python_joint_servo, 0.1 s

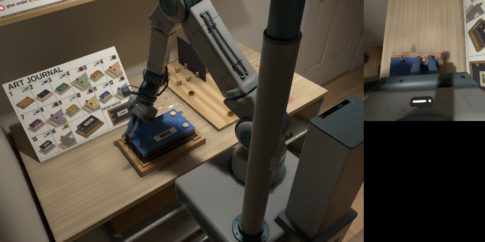R joints -20 34 -9 123 70 45 35, 450 217 93, -7 59 -80, 99 11 -1, 18. Torso joints 555. Base. Camera -355 493 863, 64 -39 -66, -56 -83 -5
arm.servo_j([-0.342, 0.597, -0.159, 2.148, 1.217, 0.782, 0.616])
arm.gripper.move(0.018)
torso.move(0.555)
base.move(0.000, 0.000, 0.000)

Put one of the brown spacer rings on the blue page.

arm.servo_j([-0.344, 0.596, -0.158, 2.149, 1.219, 0.780, 0.616])
arm.gripper.move(0.032)
